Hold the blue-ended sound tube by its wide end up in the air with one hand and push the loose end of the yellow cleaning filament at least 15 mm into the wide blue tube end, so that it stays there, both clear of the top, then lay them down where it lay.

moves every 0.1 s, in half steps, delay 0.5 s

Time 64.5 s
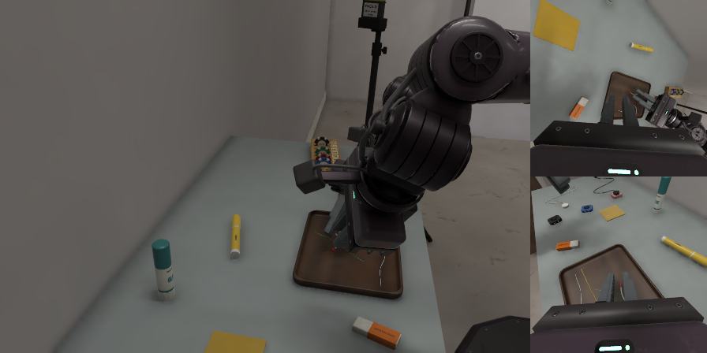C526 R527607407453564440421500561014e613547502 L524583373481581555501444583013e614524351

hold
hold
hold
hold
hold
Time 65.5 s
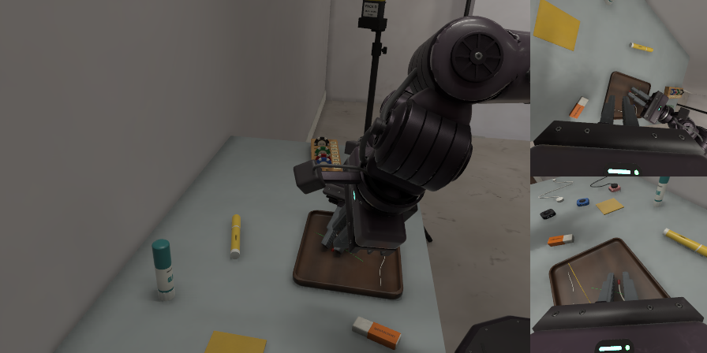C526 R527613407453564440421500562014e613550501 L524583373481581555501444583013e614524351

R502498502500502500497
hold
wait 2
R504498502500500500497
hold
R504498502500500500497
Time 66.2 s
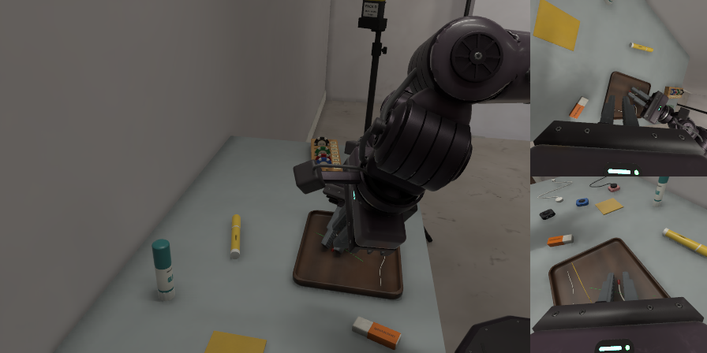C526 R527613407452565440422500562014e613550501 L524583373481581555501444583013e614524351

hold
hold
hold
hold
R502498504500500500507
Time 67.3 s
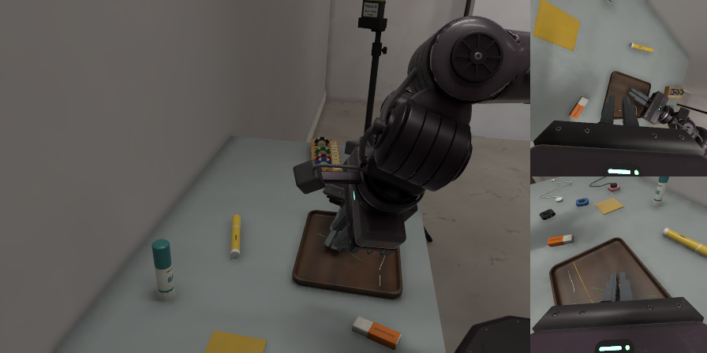C526 R527613407453565440422500562004e613550501 L524583373481581555501444583013e614524351

R498480520
R498464531
R502454536500498500500
R504448534500490502500
R510446529500482504500
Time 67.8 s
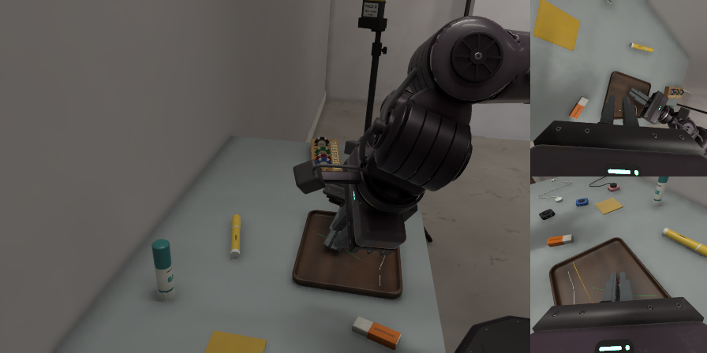C526 R527613408453565440422500562004e613549502 L524583373481581555501444583013e614524351

R515444526501474506500
R521446526501468508500 L505498505
R530452529503468508500 L513492525504502500500
R538460532503468508500 L522488550506504501500
R544468535503466508500 L531484573510506501500
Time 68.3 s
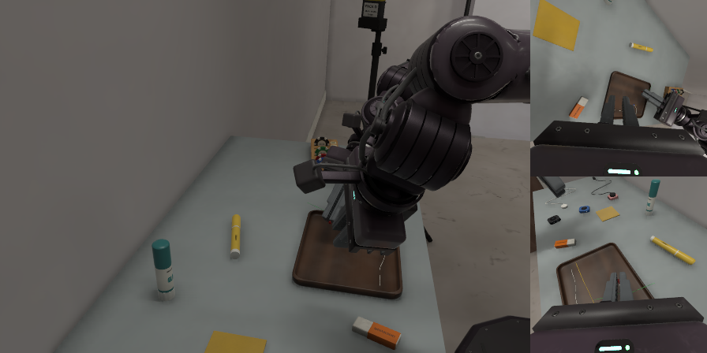C526 R527599417457564436416498555004e613542512 L524583373481581555501444583013e614524351

R549476536501466508500 L539480586512506501500
R549480536501466506500 L539480592512506501500
R549482536503468506500 L537478592512508503500
R544484533503470508500 L537478592514508502500
R540486527503474506500 L539480592514508500500
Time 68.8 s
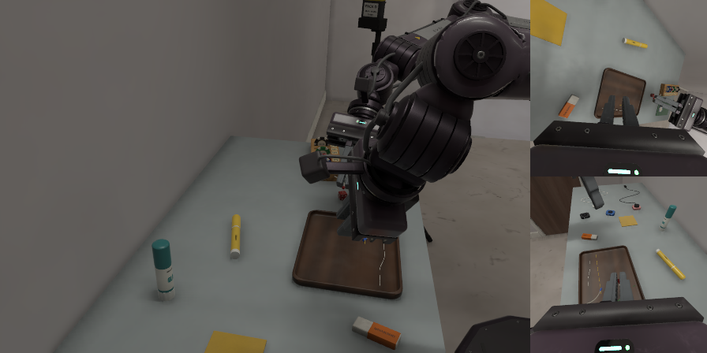C526 R535589424472563428405490529004e615534524 L527581383483579559503440580013e618526346

R529490521502482504500 L539480592514508500500
R520494516500488502500 L537482592512506503500
L531492593510506501500e492506503
R504498503500498500500 L523506592510506501500e483500512
L512522581
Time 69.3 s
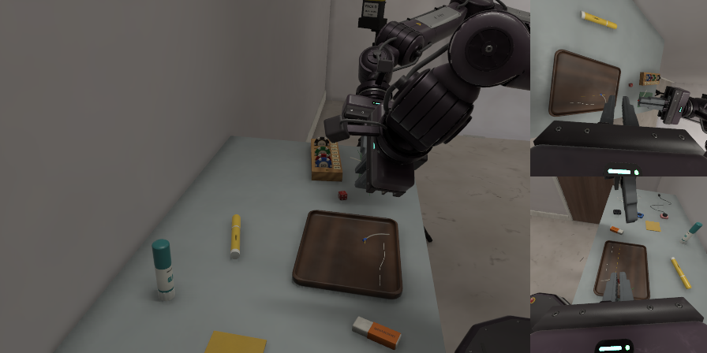C526 R547584433489563423401484500004e618528533 L537576408486571569509431572013e623532341

L501532562
L497526541
L498514520
L501506512
hold
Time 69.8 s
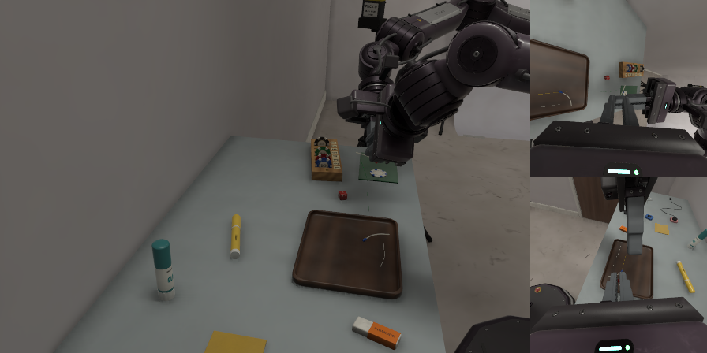C526 R549583435493563423402483494004e619528535 L544576433489564576513425565013e620534342

hold
hold
R512492501 L492502503498500500497
R520492512498496502500 L482500498
R529492523495492509500 L467498492
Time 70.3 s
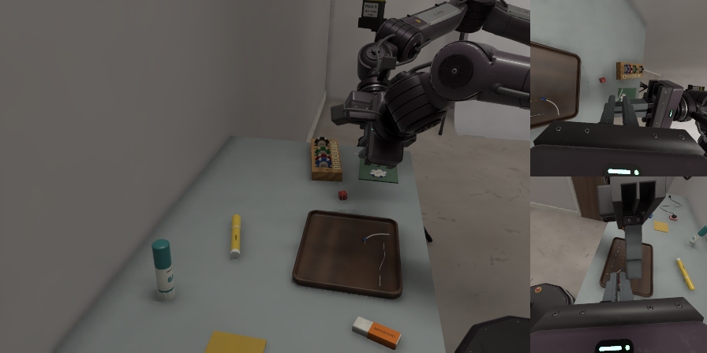C526 R549584436493564423401483496004e619528535 L543580438489564576513425565012e618534344

R522494536493490513500 L467496490498498500500
R521490538486482522500 L467504494490496497500
R523490538482476532500 L472514501481492494500
R521490540480474535500 L485524512473488491500
R519486540480474535500 L498532516469486490500
R519484538482472534500 L502532518467486490500
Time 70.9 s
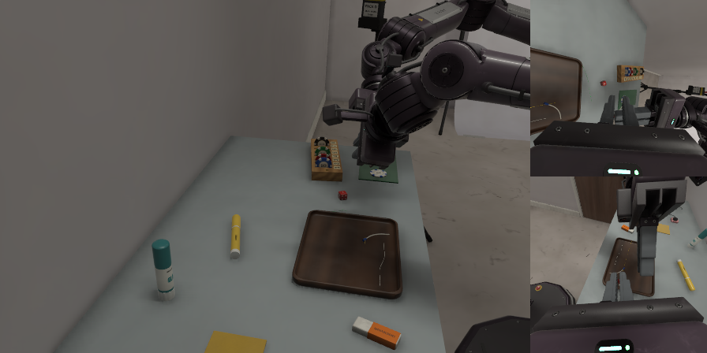C526 R552583440493562422403479492004e622527542 L538579437489564576513425565009e615533347

R517484538482472534500 L504534518467486490500
R517486538480472537500 L506534519467486490500
R517488540480474537500 L506534519467486490500
R515486541480474535500 L506534517469488490500
R515486539480472535500 L506536515469488490500e473482590
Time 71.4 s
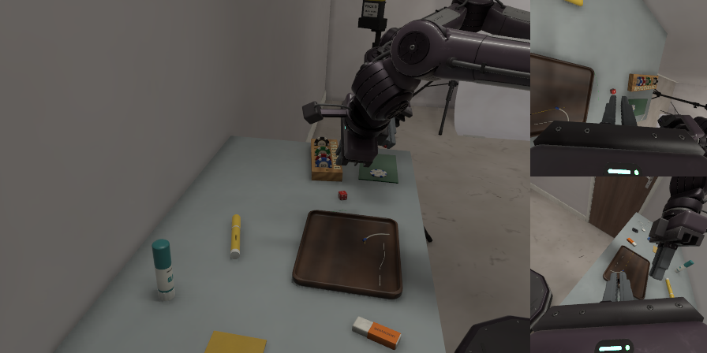C526 R557580451496546411417448478004e629532555 L533586439489580559501441581009e606526359

R516488536480472535500 L505538511467486490500
R515488539482474534500 L503536508467486490500
R514488535484476532500 L505538505469488490500
R511490527485480526500e486518488 L504540503471488491500
R510492519488484520500 L504534500481492494500
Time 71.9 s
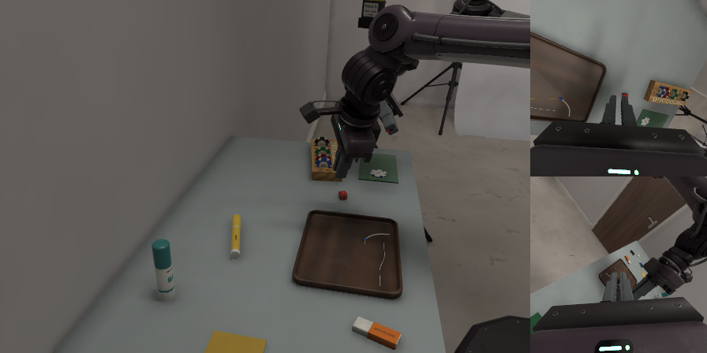C526 R561577461507529405448420472004e632537561 L534596444492595530485469594009e598521379

R507494511493490513500 L504528498
R506496501497494506500 L502518496
R504498498 L504510498
hold
hold
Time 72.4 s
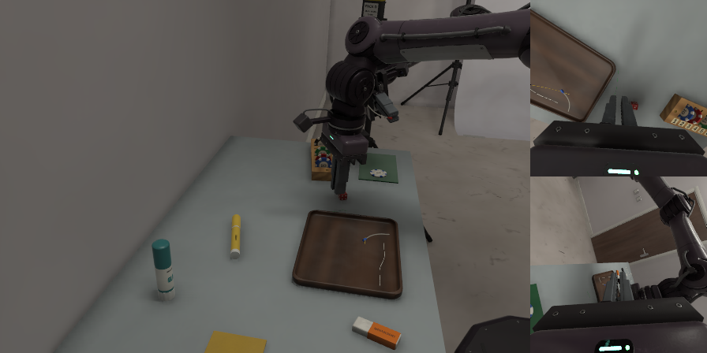C526 R564574471522518404480405478004e631541560 L534607446500600501472499596009e594523402

hold
L502498498
hold
R502498496
R502496496
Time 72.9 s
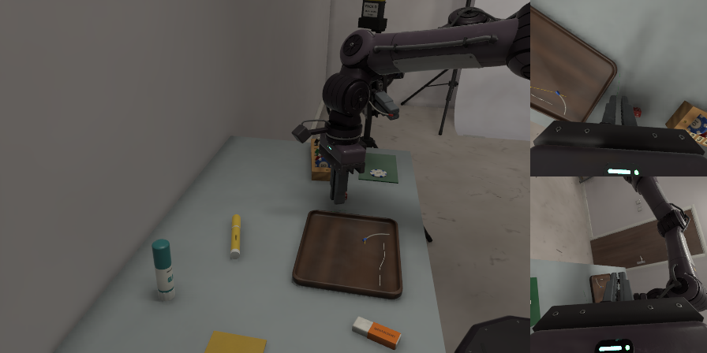C526 R565574472525516404485403479004e631542560 L534611445500600500472500596009e593524402

hold
hold
hold
L501508494500508500500
L499516490500516500500
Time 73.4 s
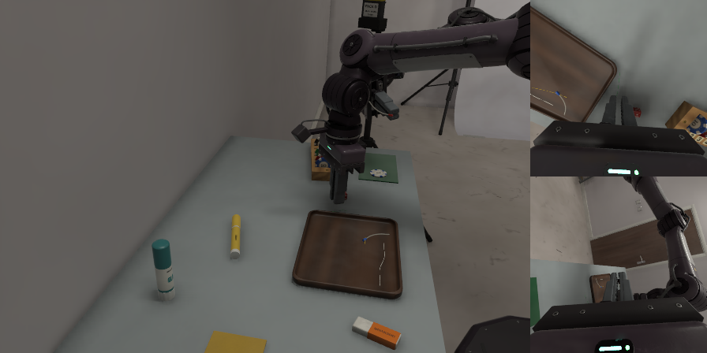C526 R564574471525516404485403479004e630542560 L534611445500600500472500596009e593524402

L501518492500514500500
L502516498
L504514500500502500500
L504512500
hold
L502500498
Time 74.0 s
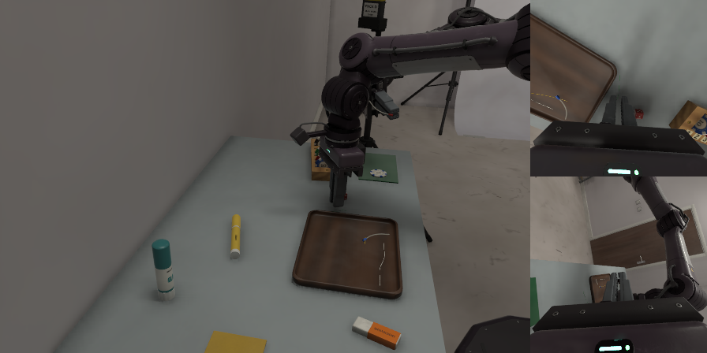C526 R564573471525517404485403479004e630542560 L533613444500600500479500598009e593525401

hold
hold
hold
hold
L502500498
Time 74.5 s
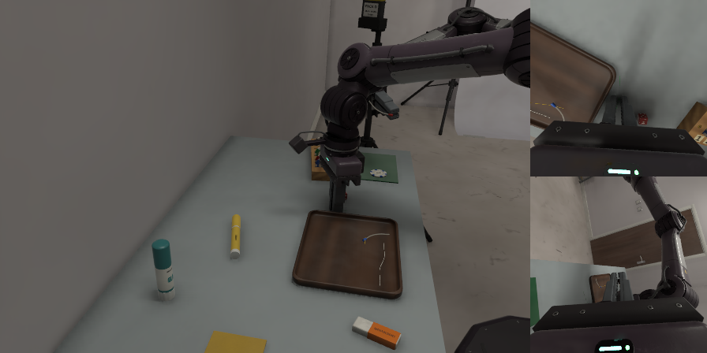C526 R564573471525517404485403479004e630542560 L534616444500600500481501598009e593527401

L502500496
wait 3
L502502498
L502504498
hold
R502500498
hold
hold
L502504498500500500497
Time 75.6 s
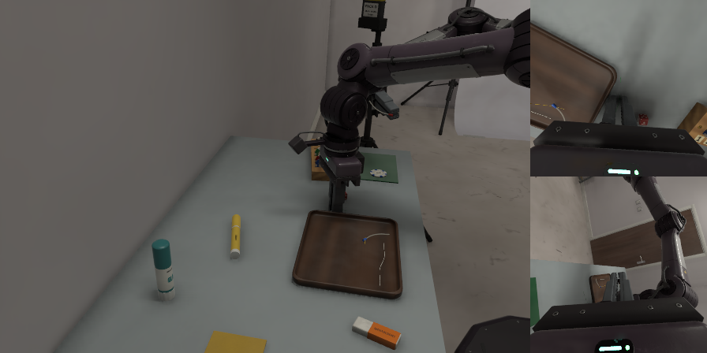C526 R565573471525516404485403479004e630542560 L533616444500600500481500598009e593527401

hold
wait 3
L504504498500500500497
hold
hold
hold
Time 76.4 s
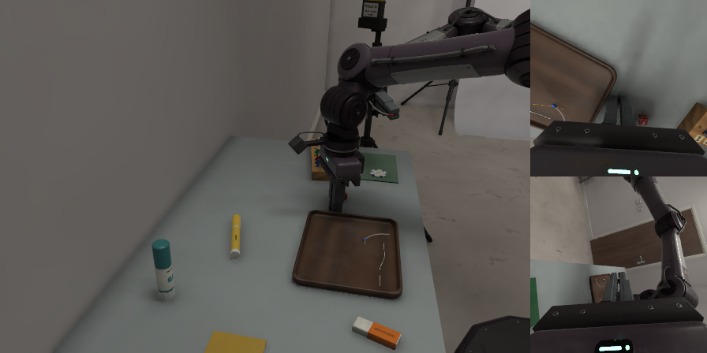C526 R565573471525516404485403479004e630542560 L533616444500600500481500598001e593527401

hold
L504504498500500500510
L504504498500500500509
hold
hold
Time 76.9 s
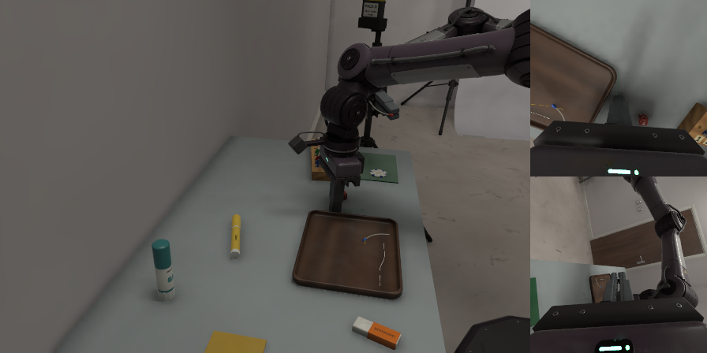C526 R564573471525516404485403479004e630542560 L533616444500600500481500598000e593527401

hold
hold
hold
hold
L504504498500500500497
hold
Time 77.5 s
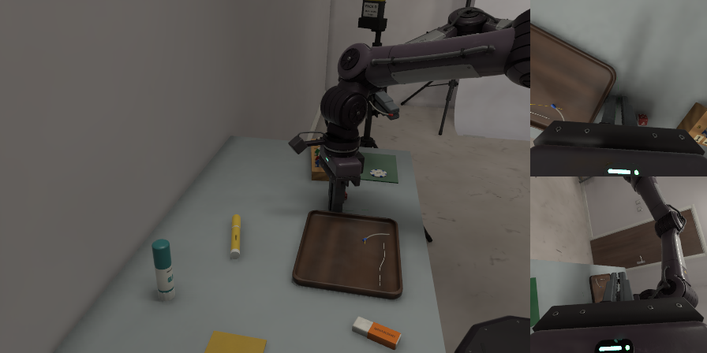C526 R565573471525516404485403479004e630542560 L533616444500600500481500598009e593527401

hold
hold
hold
hold
L502496500
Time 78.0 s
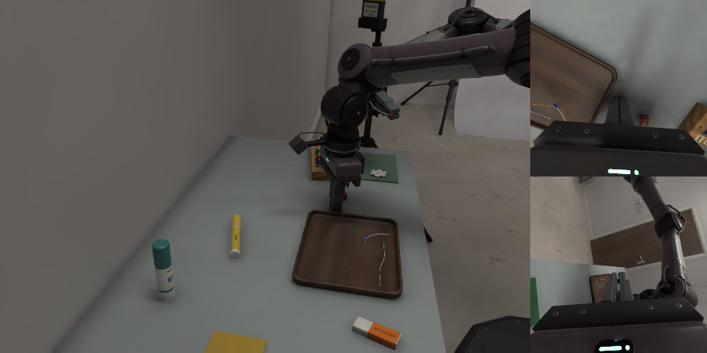C526 R565573471525516404485403479004e630542560 L533616444500600500480500598001e593527400

L502486500
L502472500502502500500
L506464499506506499500
L508462497514514498500
L508462497522522495500
L509464495526524495500
L511466495526524497500
L517466494526524497500
L521468493526526495500
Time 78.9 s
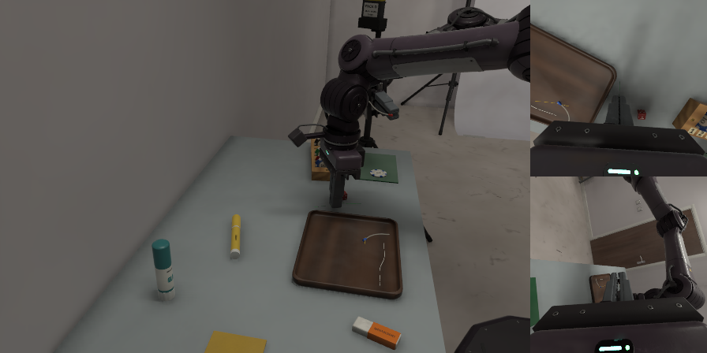C526 R564573471525516404485403479004e630542560 L534611444501600503484497599001e594523397

L523470491524526495500
L525472491524524495500
L527474491526524495500
L529476490526524495500
L531478490526524495500
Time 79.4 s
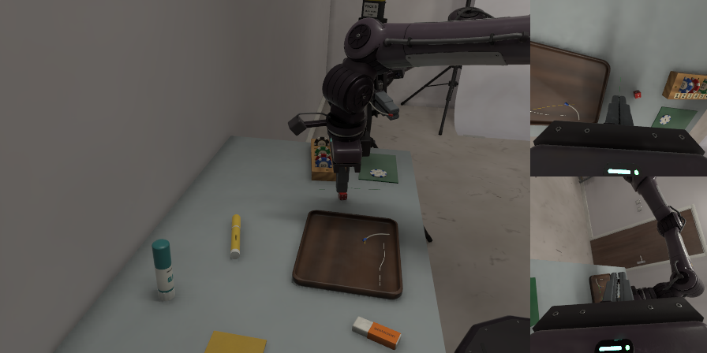C526 R564573471525517404485403479004e630542560 L537600442509596528509471595001e597521384

R502500498 L531478490524524495500
R492504487 L529476490524524495500
R481508474 L529476490526524495500
R471514459 L529478488526524495500
R466518450500502500500 L529478488524522495500
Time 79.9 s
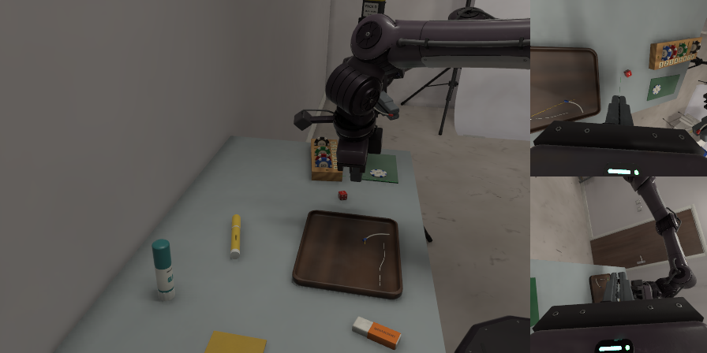C526 R564573471525517404485403479004e630542560 L543594440521587545527451583001e600521374

R464518448e458530435 L527480491514514498500
R464518448e460536422 L525482493
R464516448e467540423 L520486496
R464516450e473542425 L512490499
R468516455e479538428 L508496501
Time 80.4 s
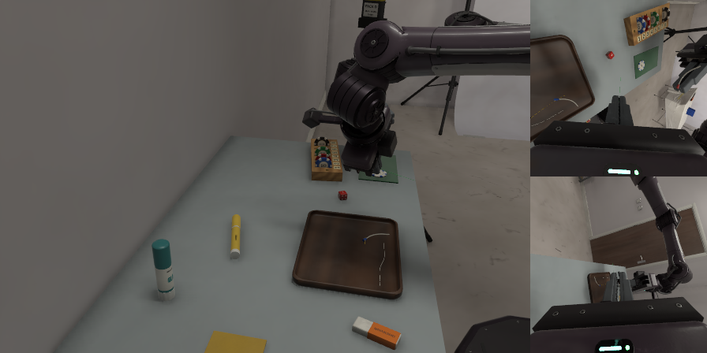C526 R558577463525516405484403479004e624546551 L551587437537572558542431559001e602521370

R473512463e483534429
R483508476e489526443
R494504487e495520460
Re497512478
hold
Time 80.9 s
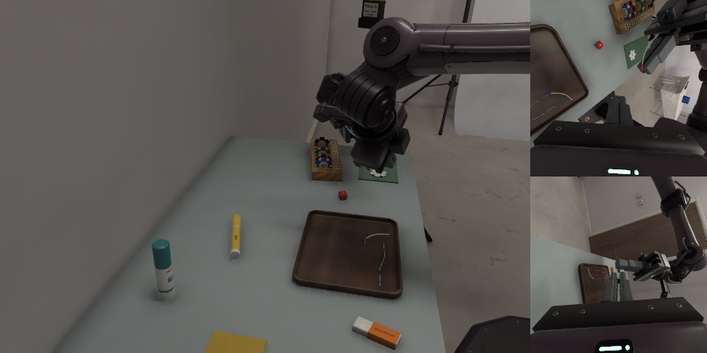C526 R547582448525516404484403479004e616555532 L555584435538571559543430557001e604520367

hold
hold
hold
hold
hold
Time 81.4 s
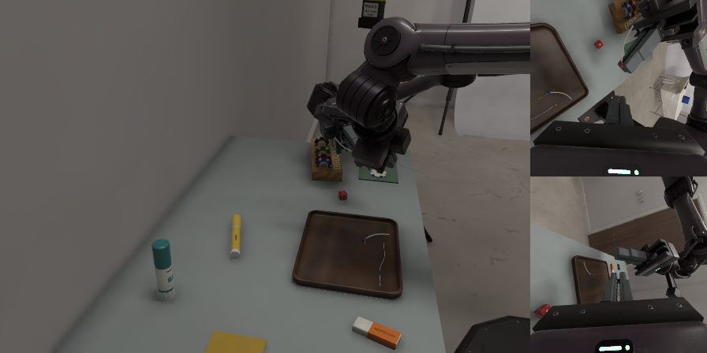C526 R544583445524517404484403479004e614558524 L555584435539571559543430557001e604520367

R506496503 L502498504
hold
R504498503 L504498503
hold
hold
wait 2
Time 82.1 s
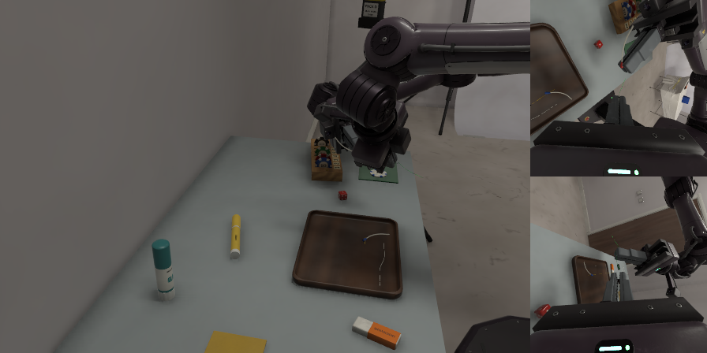C526 R544583445524517404484403479004e614558525 L555584436539571559543430557001e604520367

hold
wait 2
L498498504
L495498507
L495500509
L495500509
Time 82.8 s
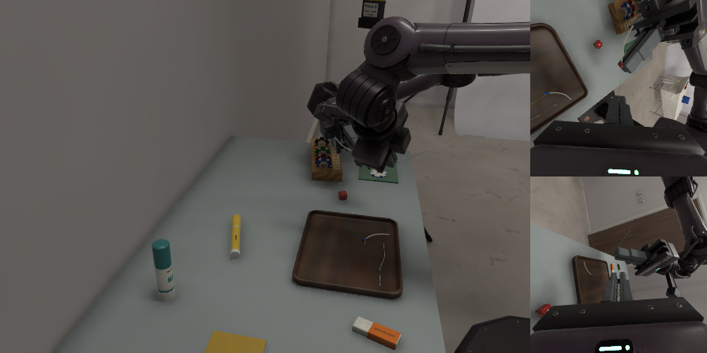C526 R544583445524517404484403479004e614558525 L555584436539571559543430557001e604520367

L497498506
L500498502500500500500
L502498502
hold
hold
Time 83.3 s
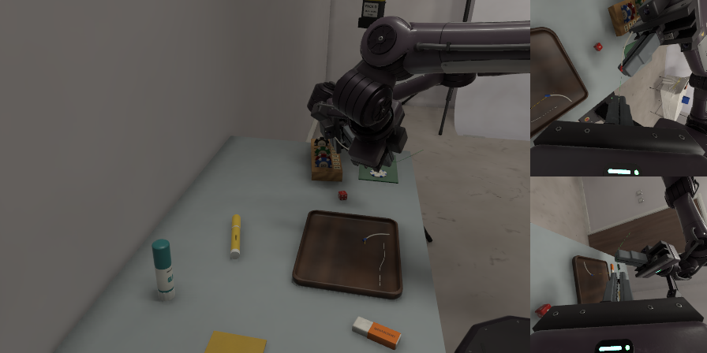C526 R544583445524517404484403479004e614558525 L554585437539571559543430557001e603520369

hold
hold
hold
hold
hold
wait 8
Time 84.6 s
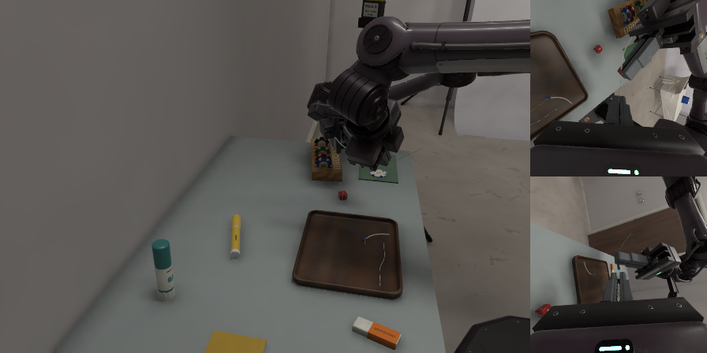C526 R544583445524517404484403479004e614558525 L553584437539571559543430557001e602520370

L500498502
L498498504
L497500506
L497500504
L498498504
hold
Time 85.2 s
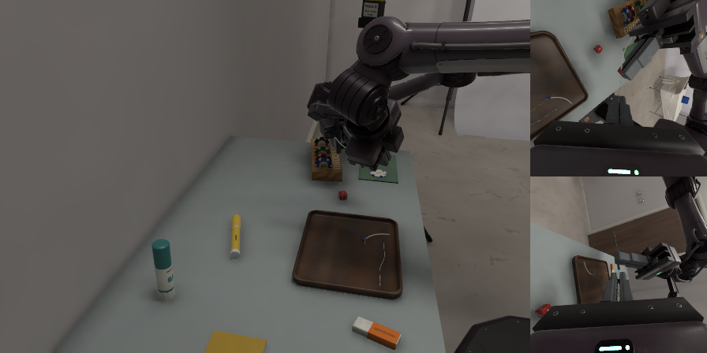C526 R544583445524517404484403479004e614558525 L553584437539571559543430557001e602519370

hold
hold
hold
L498498504
L495498509
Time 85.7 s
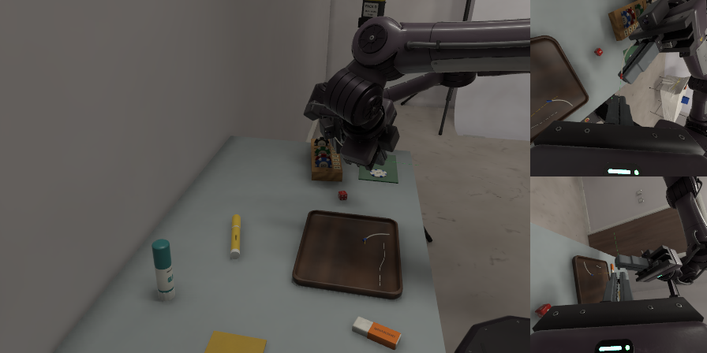C526 R544583445524517404484403479004e614558525 L551584438539571559543430557001e601519372

L495498509
L495498509
L493498509
L493498509
L495498507
L497498506
hold
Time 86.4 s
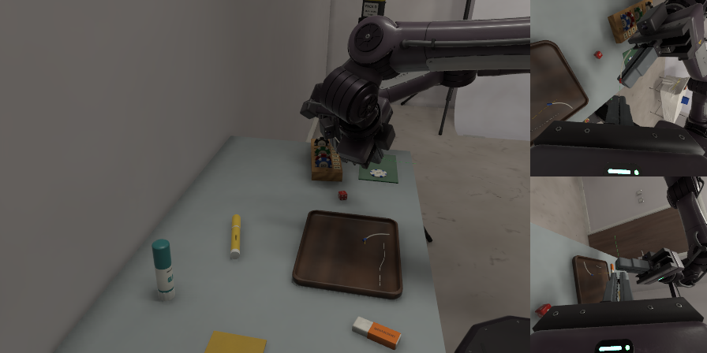C526 R544583445524517404484403479004e614558525 L549584440539571559543430557001e600519375

hold
hold
L504498502500500500512
hold
hold
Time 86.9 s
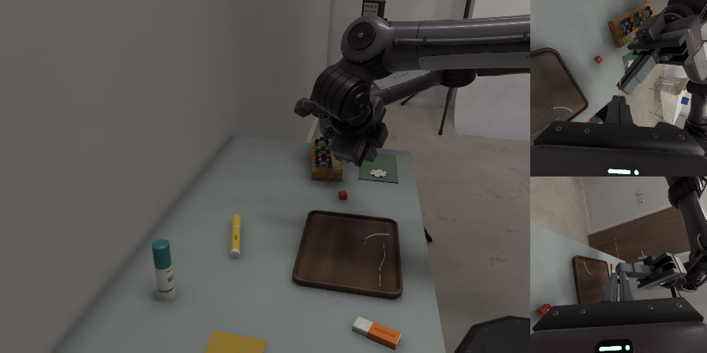C526 R544583445524517404484403479004e614558525 L547584441539571559543430557001e599519378

hold
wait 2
L508502501
L518506500
L524506495
L525504491
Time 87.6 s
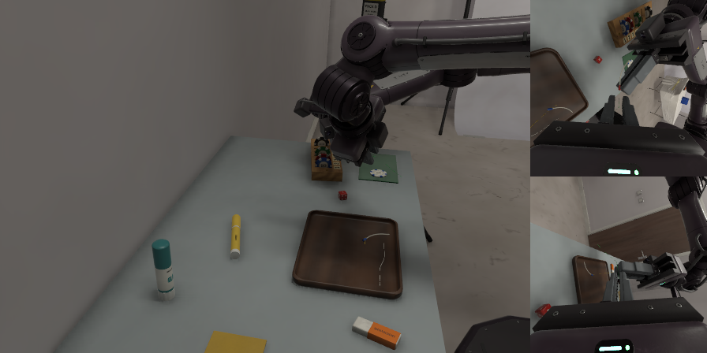C526 R544583445524517404484403479004e614558525 L547584441539571559543430557013e599519378

L521502491
L515500494
L510498497
hold
hold
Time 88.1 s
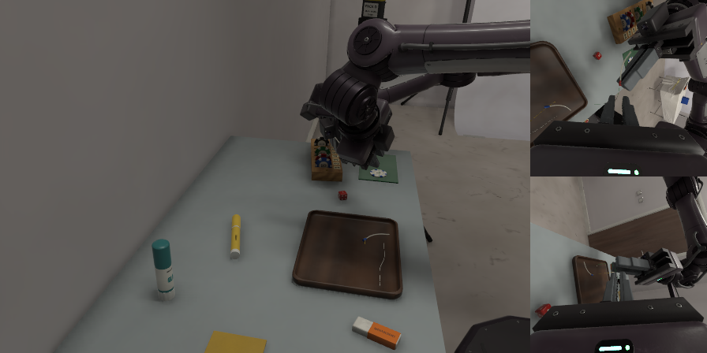C526 R544583445524517404484403479004e614558525 L551586440539571559543430557013e601520372

hold
hold
hold
hold
hold
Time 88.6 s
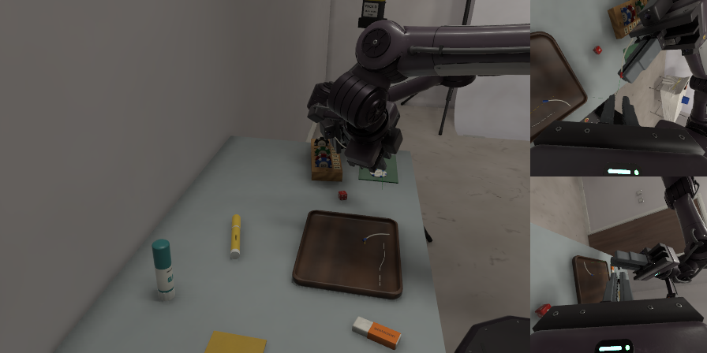C526 R544583445524517404484403479004e614558525 L553586439539571559543430557013e602521370

hold
hold
hold
hold
hold
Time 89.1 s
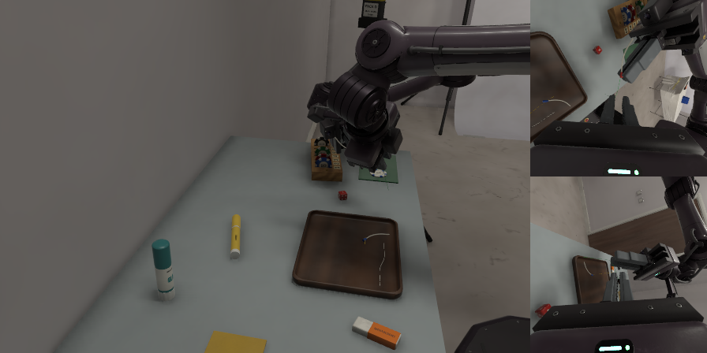C526 R544583445524517404484403479004e614558525 L553586439539571559543430557013e602521370

hold
hold
hold
hold
hold
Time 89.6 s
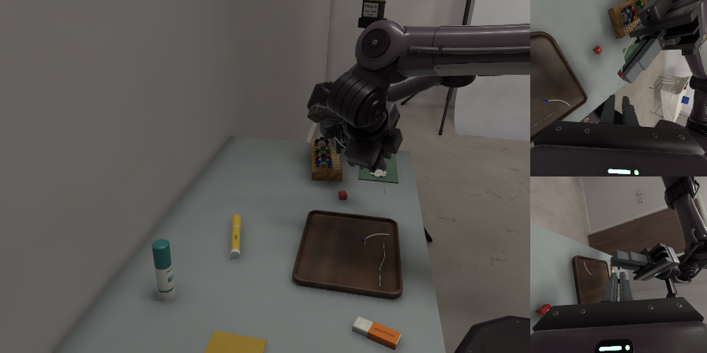C526 R544583445524517404484403479004e614558525 L553586439539571559543430557013e602521370

hold
hold
hold
hold
hold
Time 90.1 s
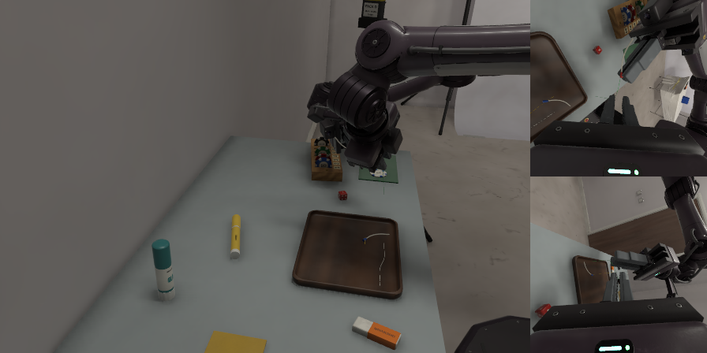C526 R544583445524517404484403479004e614558525 L553586439539571559543430557013e602521370

hold
hold
hold
hold
hold
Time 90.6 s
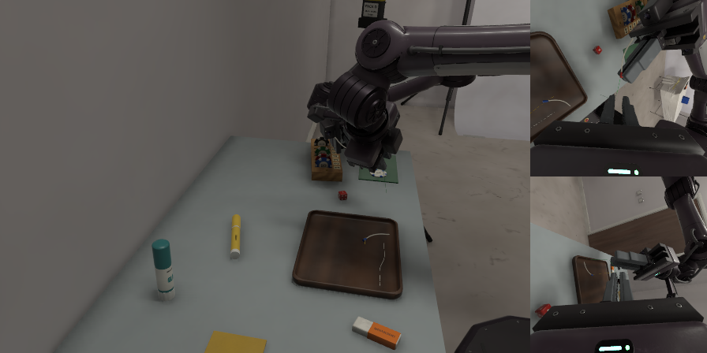C526 R544583445524517404484403479004e614558525 L553586439539571559543430557013e602521370

hold
hold
hold
hold
hold
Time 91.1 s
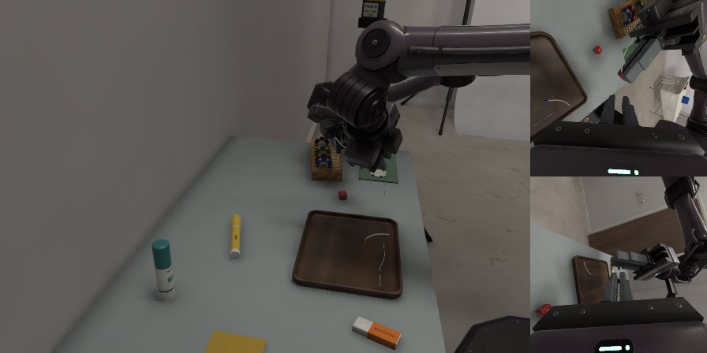C526 R544583445524517404484403479004e614558525 L553586439539571559543430557013e602521370

hold
L502502498505510507500
L502506496510518515500
L502508496510520517500
L502508498510518517500
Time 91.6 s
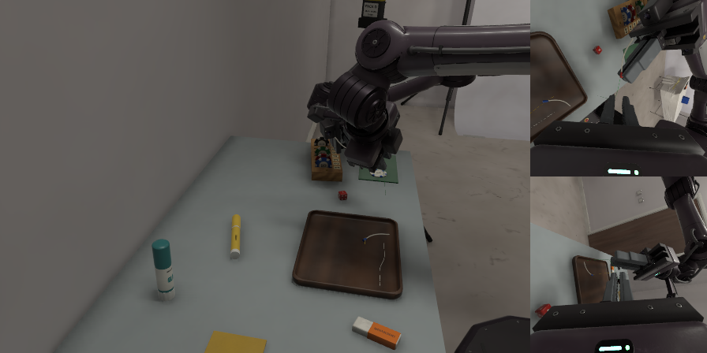C526 R544583445524517404484403479004e614558525 L553586439539571559543430557013e602521370

L504506502507512511500
L506506503
L505504505
L504502503
hold
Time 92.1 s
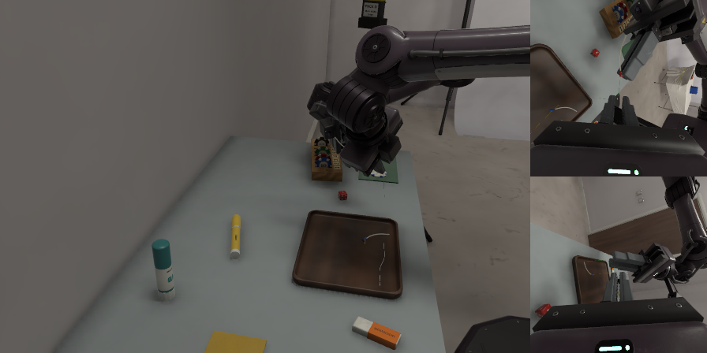C526 R544583445524517404484403479004e614558525 L553588438539571559559432544013e602520370

hold
hold
L504498502500500500497
hold
hold
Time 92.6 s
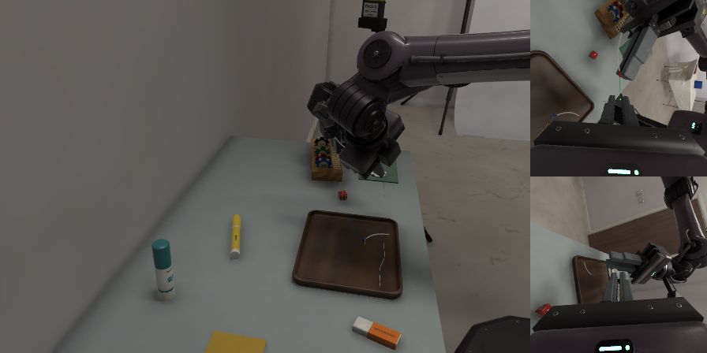C526 R544583445524517404484403479004e614558525 L553589438539571559560432542013e602521369

L502498502
hold
L502500502500500500497
hold
L504498502500500500497
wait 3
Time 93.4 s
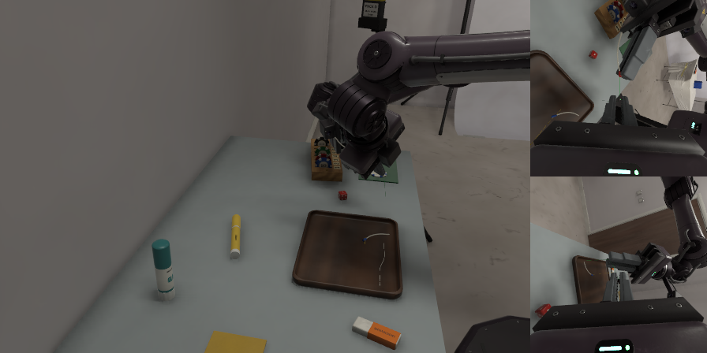C526 R544583445524517404484403479004e614558525 L553589438539571559560432542003e602521369

hold
L499496506495496495500
L495492509491490491500
L493490511490488487500
L493490511490488485500
L493490511490488485500
L493490511490486487500
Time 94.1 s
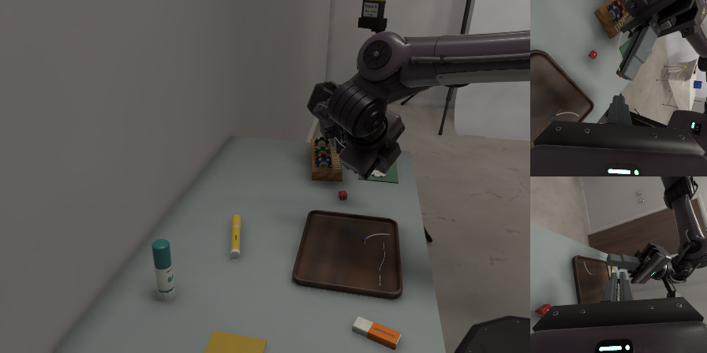C526 R544583445524517404484403479004e614558525 L553589439540571559558431543000e602521370

L493490511490488487500
L495492509491490489500
L497494508493492491500
L499494506495494493500
hold
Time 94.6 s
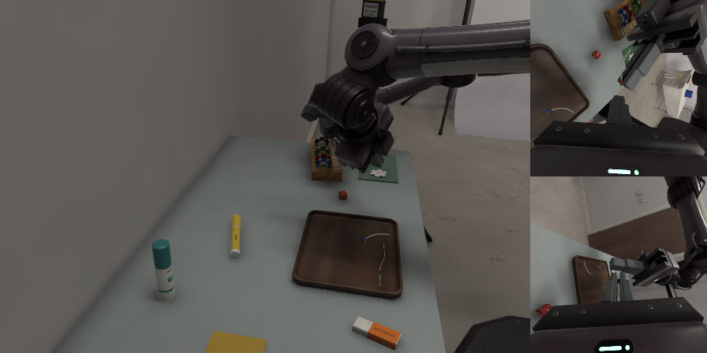C526 R544583445524517404484403479004e614558525 L550586441542571557545429555000e599520378

hold
L504498502
hold
hold
L504498502500500500513
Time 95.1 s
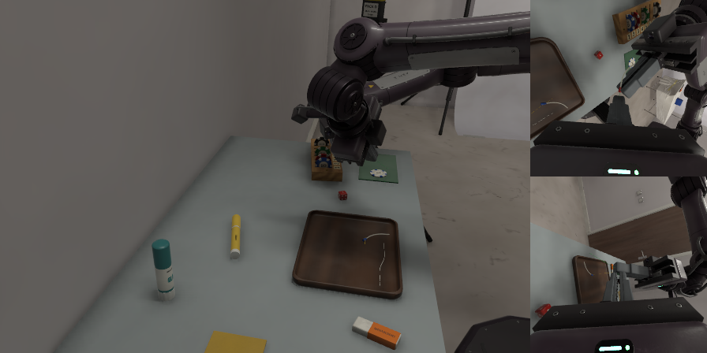C526 R544583445524517404484403479004e614558525 L548585443544571555533430563000e597519384

hold
hold
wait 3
L504498500
L503494496
L503492494
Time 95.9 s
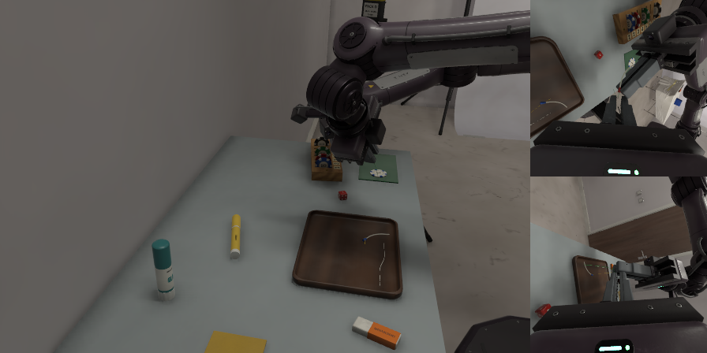C526 R544583445524517404484403479004e614558525 L548585443544570556533430563013e597519384

L503490492
L503490492501496506500
L503488492502492516500
L507490487501486528500
L508490487503480540500
